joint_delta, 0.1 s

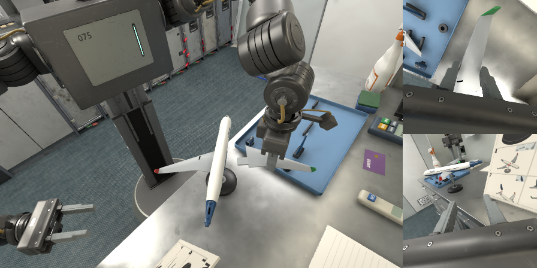R joints 75 75 -124 115 26 25 -118, 463 -276 113, 47 88 -11, 88 -47 0, 50. L joints 113 9 -129 73 -62 31 3, 628 165 146, 0 0 -100, 49 -87 0, 40. Torso joints 804. Base. Camera 807 -120 574, -61 33 -72, 57 81 -11

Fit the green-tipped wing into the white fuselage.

R502500500504497497499500 L474478532475480480402490 B500500500
